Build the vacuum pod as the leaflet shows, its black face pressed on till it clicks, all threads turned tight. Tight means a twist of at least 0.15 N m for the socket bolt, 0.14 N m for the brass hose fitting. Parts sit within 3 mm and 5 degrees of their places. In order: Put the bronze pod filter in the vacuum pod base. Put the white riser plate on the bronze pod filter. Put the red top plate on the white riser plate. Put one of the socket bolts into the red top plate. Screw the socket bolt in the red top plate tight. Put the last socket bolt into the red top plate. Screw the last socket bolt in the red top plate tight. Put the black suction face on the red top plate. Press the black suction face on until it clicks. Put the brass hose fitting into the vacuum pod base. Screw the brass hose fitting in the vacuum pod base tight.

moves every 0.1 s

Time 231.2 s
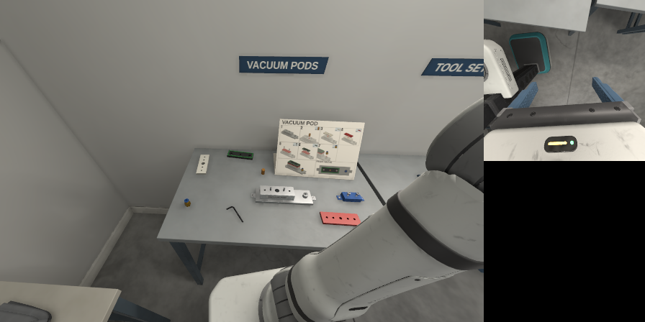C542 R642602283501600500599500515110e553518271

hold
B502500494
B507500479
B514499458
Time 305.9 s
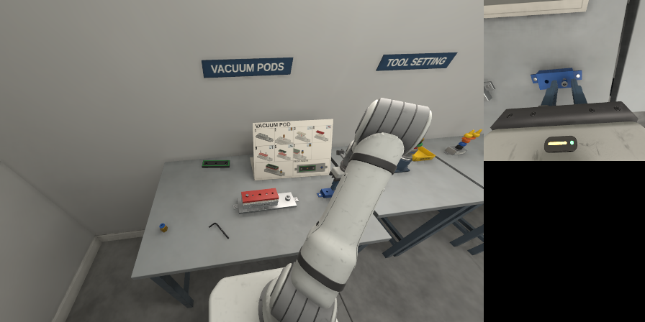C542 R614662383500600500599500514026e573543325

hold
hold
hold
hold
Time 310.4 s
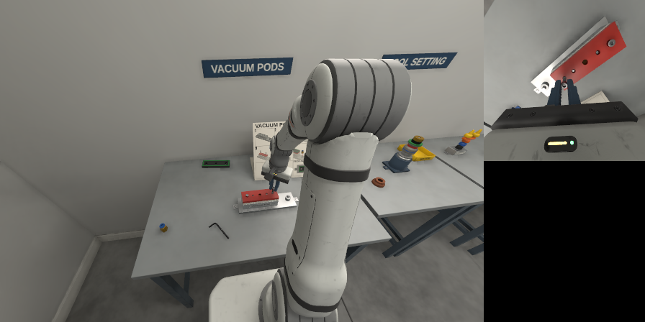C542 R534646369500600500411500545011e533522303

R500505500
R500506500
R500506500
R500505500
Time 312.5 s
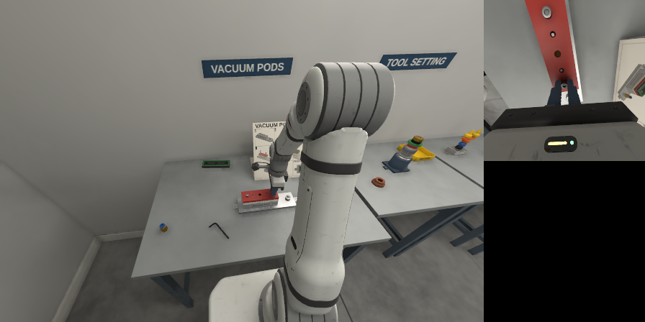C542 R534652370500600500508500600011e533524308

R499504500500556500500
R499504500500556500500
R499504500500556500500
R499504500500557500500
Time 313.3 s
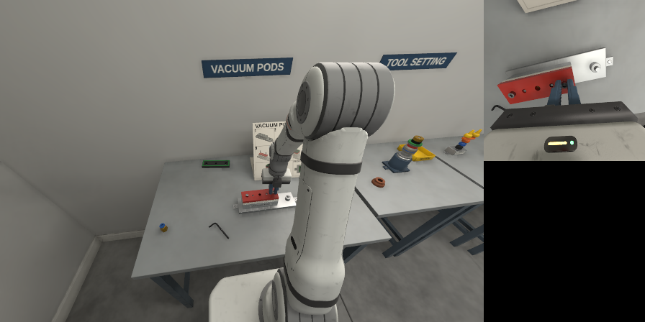C542 R534652370500600500600500490011e533524308

R499504500500556500500
R500504500500556500500
R500504500500556500500
R500504500500556500500
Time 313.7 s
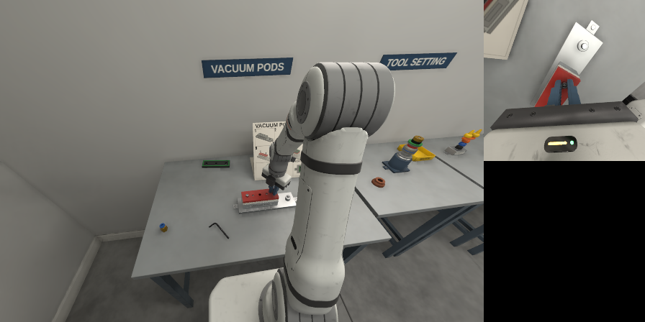C542 R534652370500600500570500429011e533524308

R500504500500556500500
R500504500500556500500
R500504500500556500500
R500504500500557500500
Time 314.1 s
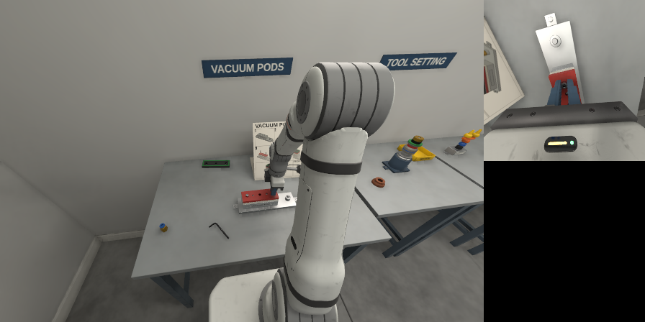C542 R534652370500600500489500401011e533524308

R500504500500557500500
R500504500500556500500
R500504500500556500500
R500504500500556500500
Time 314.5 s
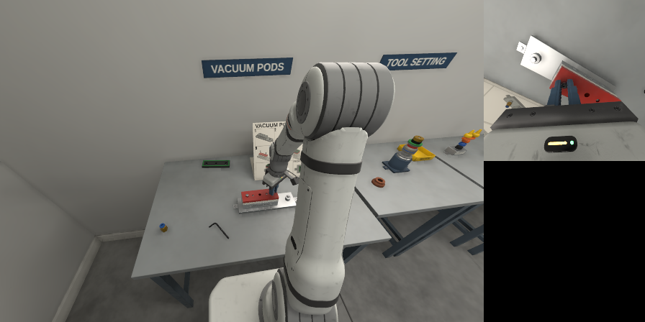C542 R534653370500600500421500438011e533524308

R500504500500553500500
R500504500500534500500
R500504500500514500500
hold
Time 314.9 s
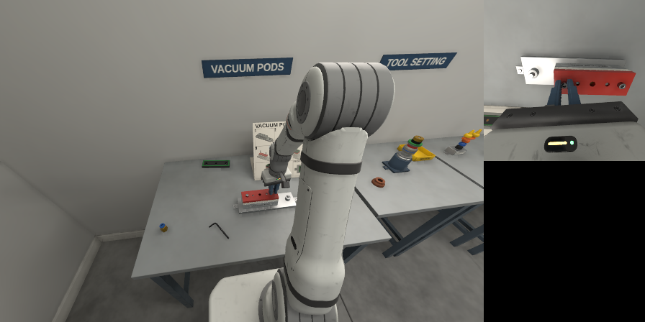C542 R534653370500600501403500474011e533524308

hold
R500500500
hold
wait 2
R500502500500499500510
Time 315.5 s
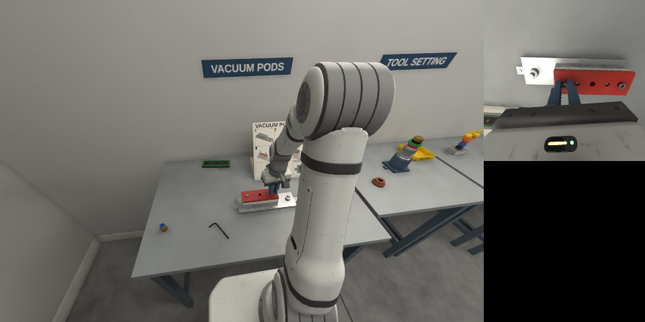C542 R534652370500600500403500474011e533524308

R500504500500495500508
R500504500499477500500
R500501500500458500500
R500501500500446501500
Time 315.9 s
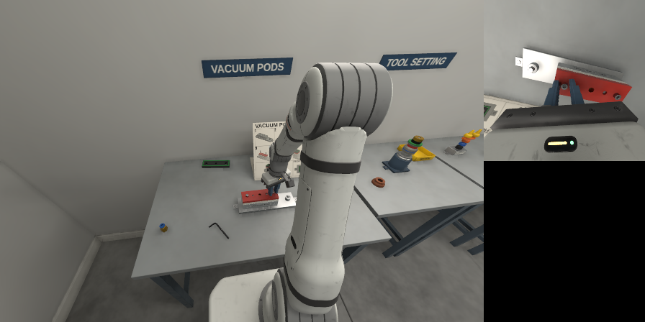C542 R534653369500600500416500446019e533524309

R499501501500444501500
R500501500500444500500
R499501500500444500500
R499500500500443500500
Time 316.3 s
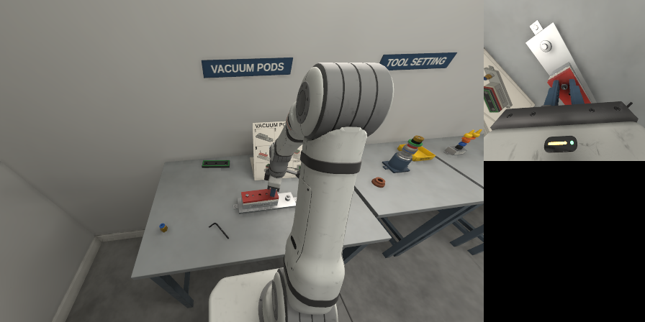C542 R534653369500600500480500402019e533524308

R499500500500443501500
R499500500500444501500
R500499500500444500500
R500499500500444500500
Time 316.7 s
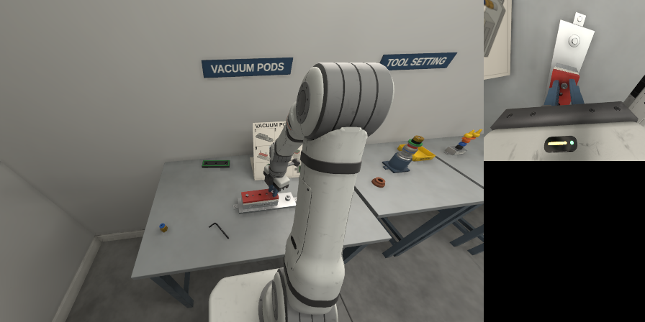C542 R534653369500600500557500418019e533524308

R500499500500444500500
R500500500500444500500
R500499500500444500500
R500499500500444500500
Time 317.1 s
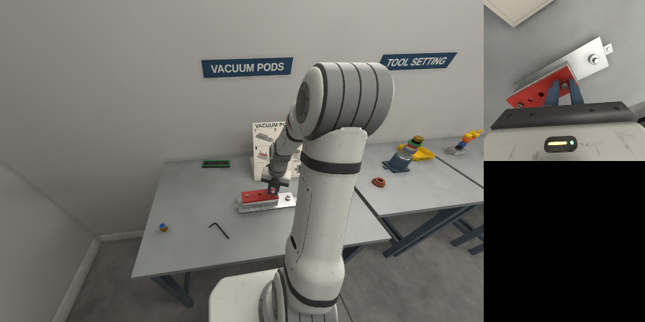C542 R534653369500600500597500474019e533524308

R500499500500444500500
R500500500500444500500
R500499500500444500500
R500499500500444500500
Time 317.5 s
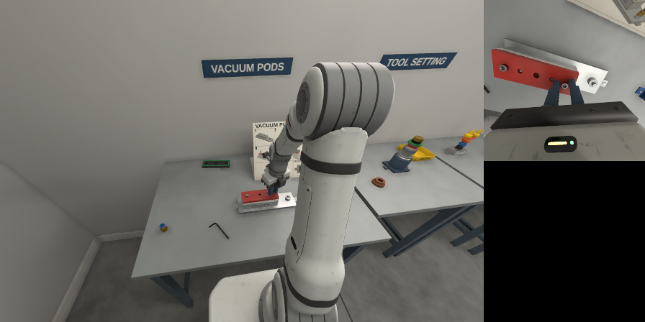C542 R534653369500600500580500559019e533524308

R500499500500444500500
R500500500500443500500
R500500500500443500500
R500499500500444501500
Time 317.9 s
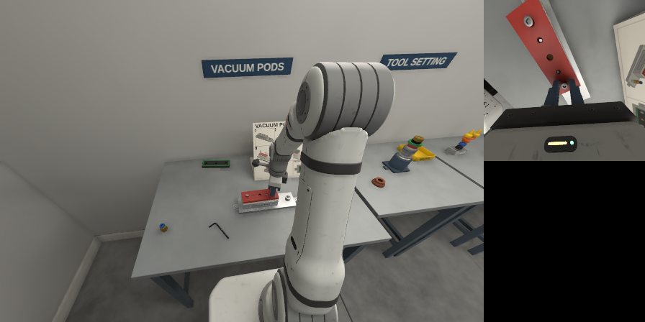C542 R534652369500600500522500597019e533524308

R500499500500444501500
R501499500500444500500
R501499499500448500481
R500499500500466500500
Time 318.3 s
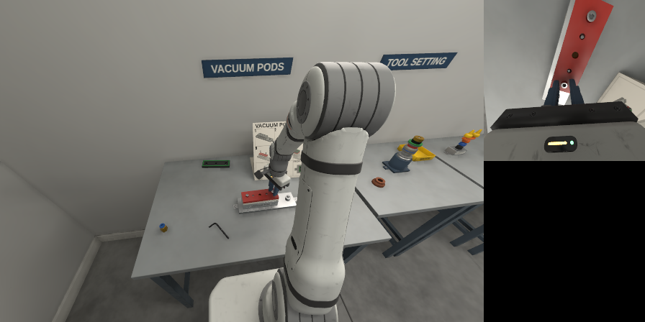C542 R534652369500600500439500579019e533524308

R500500500500489500500
R500500500500519500500
R500501500500543500500
R500501500500554500500
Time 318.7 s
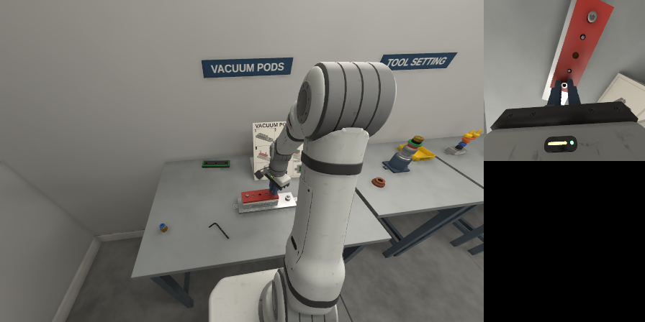C542 R534652369500600500454500589011e533524308

R500501500500556500500
R500501500500557500500
R500501500500557499500
R500501500500556499500
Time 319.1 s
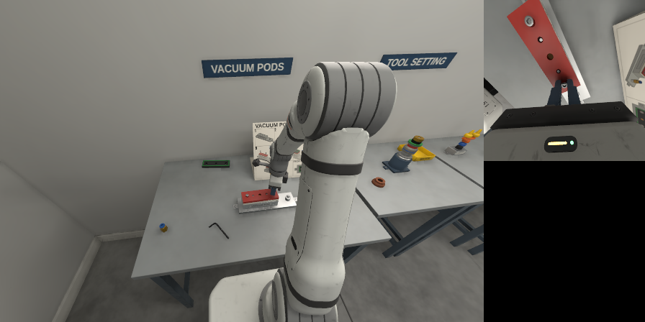C542 R534652370500600500532500595011e533523307

R500501500500556500500
R500501500500556500500
R500501500500556500500
R500501500500556500500
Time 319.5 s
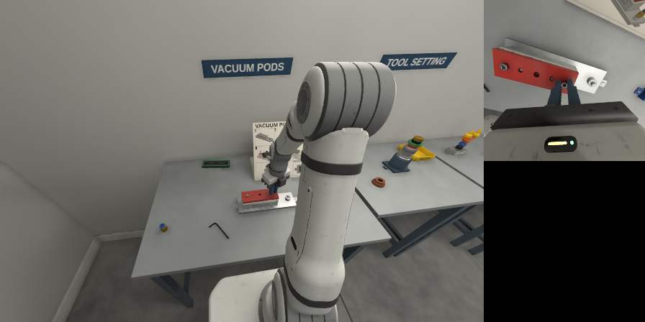C542 R534652370500600500590500543011e533523307

R500501500500557500500
R500501500500557500500
R500501500500556500500
R500501500499556500500
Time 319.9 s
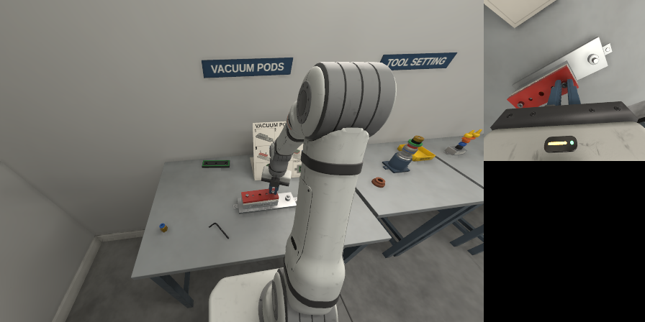C542 R534652370500600500594500465011e533523308

R500501500499556500500
R500501500500556500500
R500501500500557500500
R500501500500557500500
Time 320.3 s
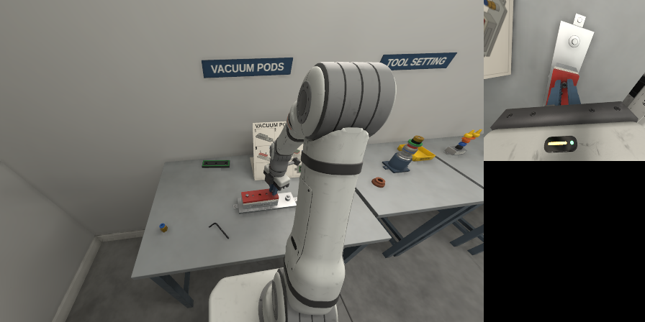C542 R534652370500600500539500408011e533524308

R500501500500556500500
R500501500500556499500
R500501500500556499500
R500501500500556500500
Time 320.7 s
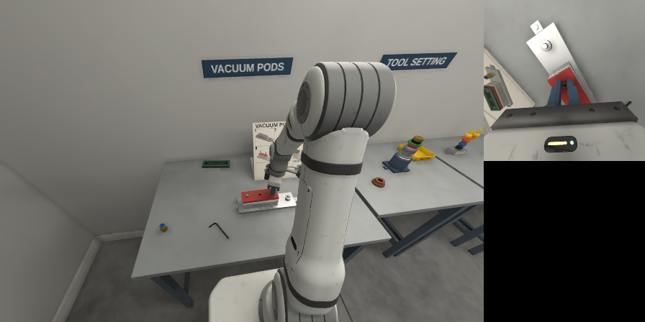C542 R534652370500600500470500405011e533524308

R500501500500557500500
R500501500500557500500
R500501500500553500500
R500501500500534500500
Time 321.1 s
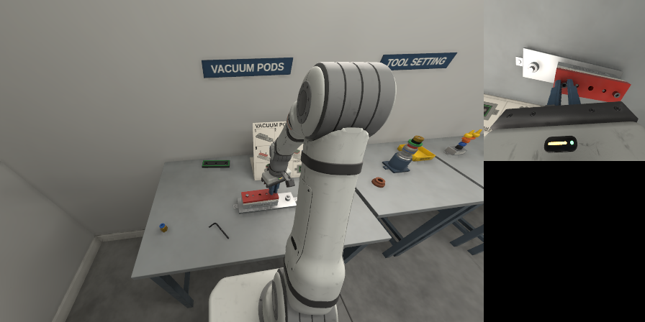C542 R534652369500600500407500463011e533524308

hold
hold
hold
R500501500500499500510
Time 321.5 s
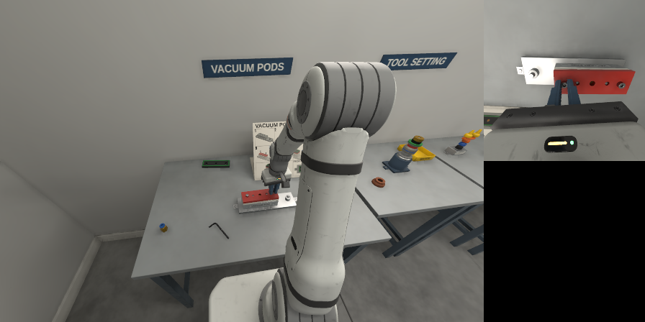C542 R534652369500600500403500474011e533524308

R500501500500495500508
R500500500500477500500
R500499500500457500500
R500499500500446500500
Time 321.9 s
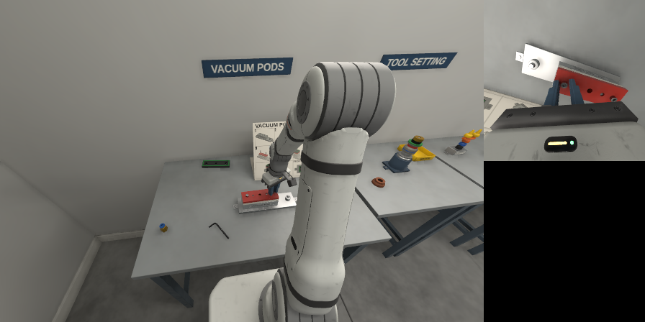C542 R534652369500600500422500438019e533524308

R500500500500444500500
R500500500500444500500
R500500500500444501500
R500500500500444501500
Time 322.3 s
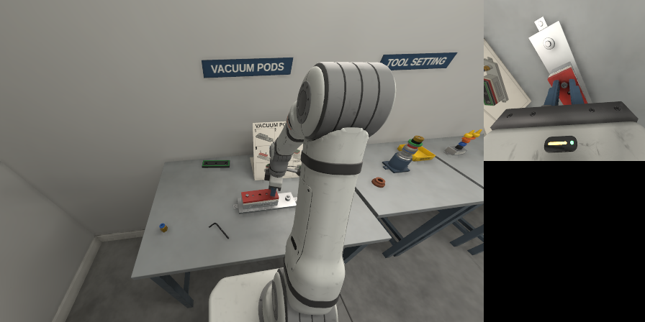C542 R534652369500600500490500401019e533524308

R500500500500444500500
R500500500500444500500
R500499500500444500500
R500499500500444500500
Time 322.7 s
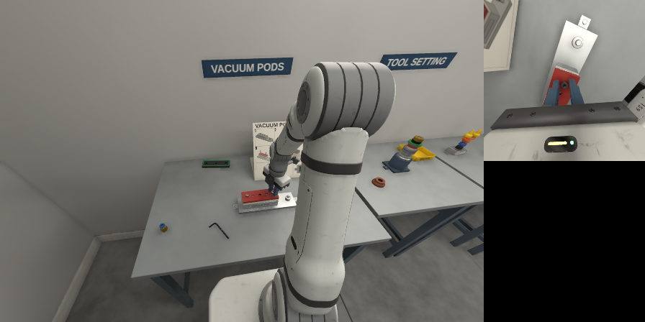C542 R534652370500600500565500424019e533524308

R500500500500444500500
R500500499500444500500
R500500500500444500500
R500499500500443500500
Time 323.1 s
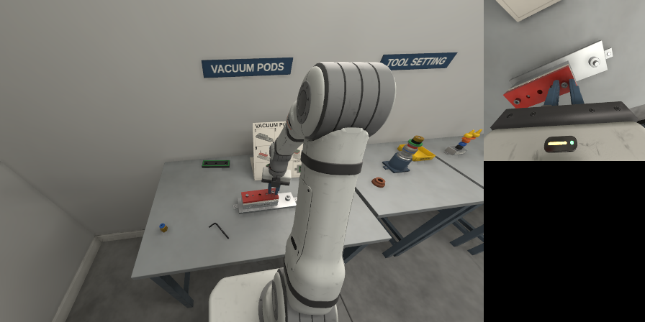C542 R534652369500600500600500493019e533524308

R500500500500443500500
R500500500500444500500
R500500500500444500500
R500500500500444500500
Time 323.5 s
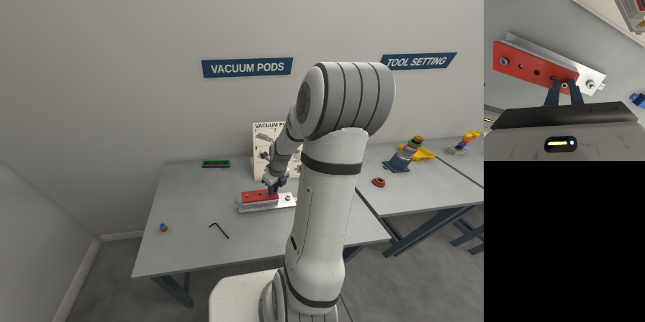C542 R534652369500600500580500560019e533524308

R500500500500444501500
R500499500500444501500
R500499500500444500500
R500500500500444500500
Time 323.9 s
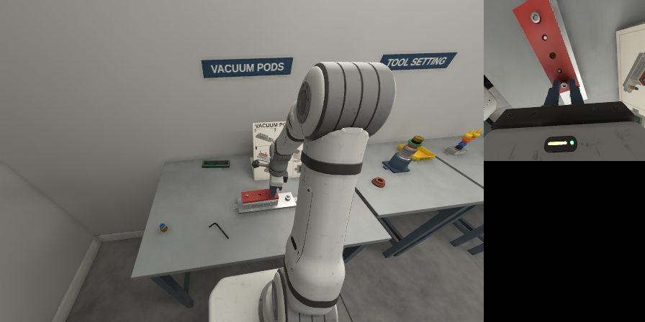C542 R534652370500600500503500600019e533524308

R500500500500444500500
R500500500500444500500
R500499499501448500481
R500500499500466500500
